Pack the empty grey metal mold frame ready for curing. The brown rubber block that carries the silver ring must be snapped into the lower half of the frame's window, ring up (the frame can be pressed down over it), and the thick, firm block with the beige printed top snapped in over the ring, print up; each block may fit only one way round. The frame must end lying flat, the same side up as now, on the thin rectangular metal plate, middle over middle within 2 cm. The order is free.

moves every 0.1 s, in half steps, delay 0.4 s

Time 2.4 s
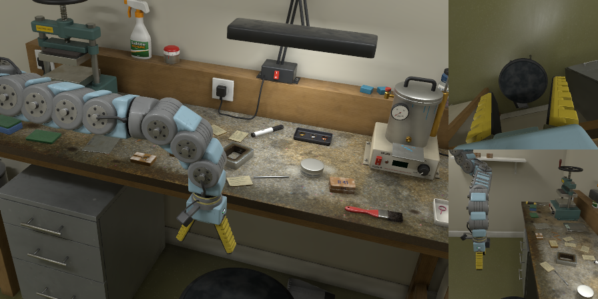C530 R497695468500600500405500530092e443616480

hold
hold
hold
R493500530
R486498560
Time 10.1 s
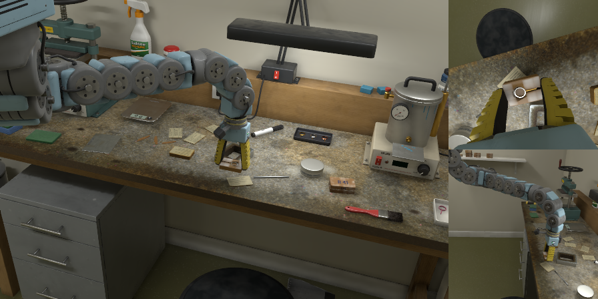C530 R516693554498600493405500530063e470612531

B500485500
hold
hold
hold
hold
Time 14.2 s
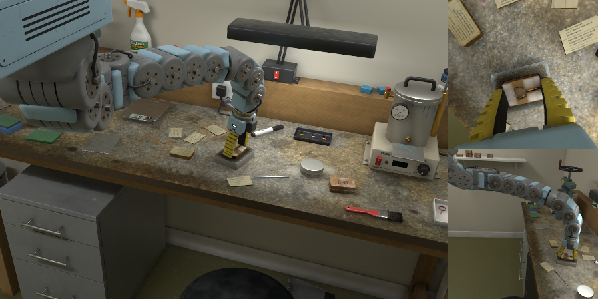C530 R516698586487599508556500583063e489610541

R498504499
hold
hold
R498502499
R498500499500500500521
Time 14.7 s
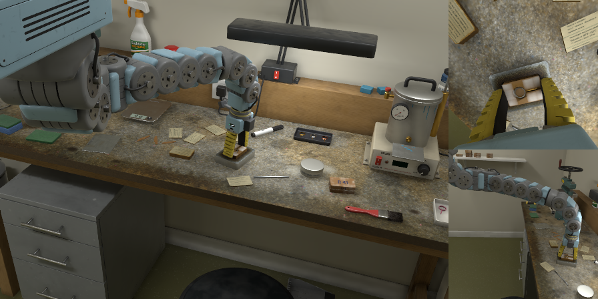C530 R516699586494600504556500583063e485612543

hold
hold
hold
R500498500
R500484500
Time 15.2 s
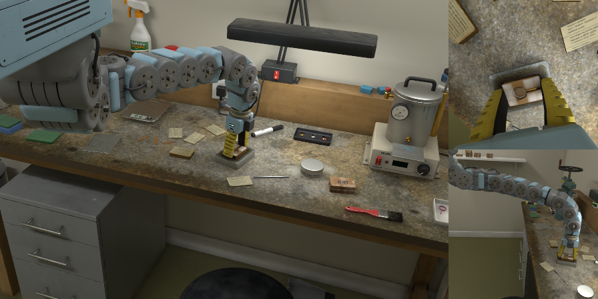C530 R516699586494600504556500583064e485612543

R497470501499500502460
R496478503499500502460
R499492502500500500460
R500500500500500500460
R500498500500500500465
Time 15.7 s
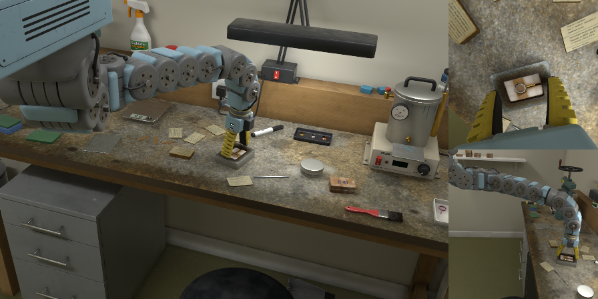C530 R516697585494600504556500583081e485610543

hold
hold
hold
R502504501
R502516501
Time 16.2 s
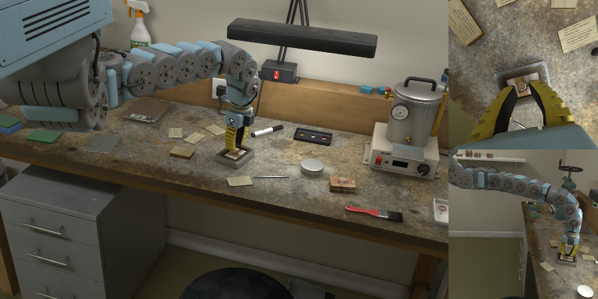C530 R515694586493600504556501583019e485608543

R500528500
R498528499
R501520498
R501516498
R500516500
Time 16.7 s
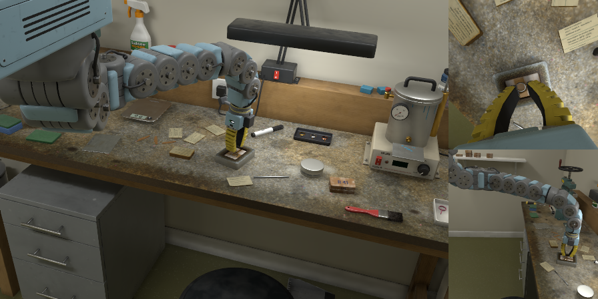C530 R515697586493600503556501583018e485609543

R498524499
R498534499
R498528499
R497524496
hold
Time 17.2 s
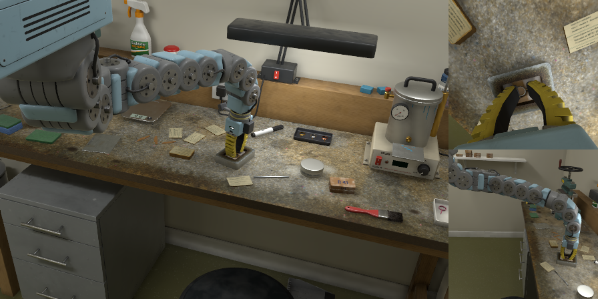C530 R516701586493600504556501583018e486614543

hold
R496510495
R496508495
hold
R499502497500500500500
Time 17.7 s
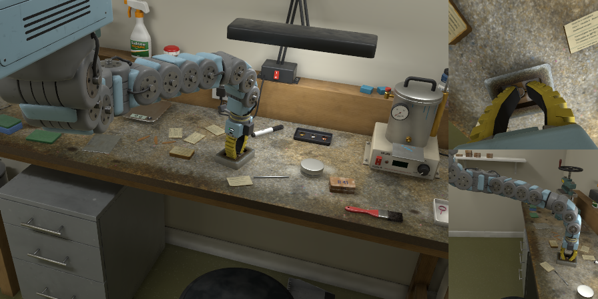C530 R516703586494600504556500583016e486616543

hold
hold
hold
hold
R498500499500500500503
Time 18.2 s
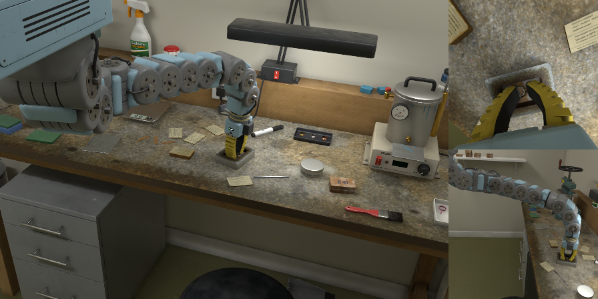C530 R516702586494600504556500583017e486615543

R498482499
R500466500500496500540
R501472503500480500540
R499490497498462499540
R499496497496448498538
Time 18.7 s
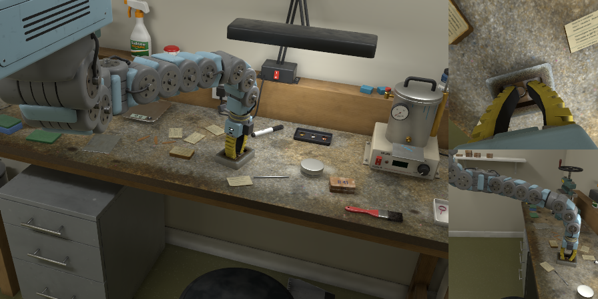C530 R516702586494600504557500582021e485615543

R502496501499440497500
R503496499499436497500
R499496497499436497500e492520498
R498494499501436498500
R500494500501436498500
